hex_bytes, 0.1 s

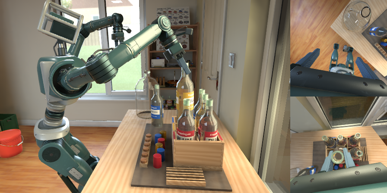R 168 116 818, 51 86 2, 5 0 -100, 28. L -175 49 1354, 0 100 0, 38 0 -92, 110. Base. Camera 509, -1 26 96, 100 3 0

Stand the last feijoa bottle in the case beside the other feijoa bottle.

7E28068447FB7ED7FDFFF800800800800800800000800800800
